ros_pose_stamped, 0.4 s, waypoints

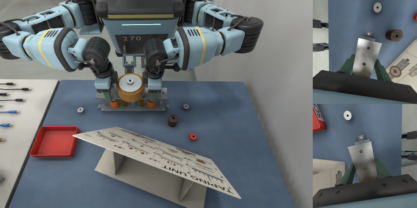R 425 -148 115, 0 -1 -100, -100 7 0, 56. L 438 36 114, -1 0 -100, 100 -7 -1, 56. Base. Camera 837 -9 652, -53 8 -84, 9 100 4
right_pose: {position: {x: 0.4254, y: -0.1478, z: 0.1149}, orientation: {x: 0.682, y: -0.731, z: 0.004, w: 0.004}}
right_gripper: {position: 0.0557}
left_pose: {position: {x: 0.4377, y: 0.0360, z: 0.1141}, orientation: {x: -0.731, y: -0.682, z: 0.003, w: 0.002}}
left_gripper: {position: 0.0557}
base: {forward: 0.0000, left: 0.0000, turn_left: 0.000}

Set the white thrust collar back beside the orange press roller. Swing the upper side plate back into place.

right_pose: {position: {x: 0.4253, y: -0.1487, z: 0.1082}, orientation: {x: 0.679, y: -0.734, z: 0.002, w: 0.004}}
right_gripper: {position: 0.0457}
left_pose: {position: {x: 0.4368, y: 0.0362, z: 0.1080}, orientation: {x: -0.735, y: -0.678, z: 0.000, w: -0.001}}
left_gripper: {position: 0.0457}
base: {forward: 0.0000, left: 0.0001, turn_left: 0.000}
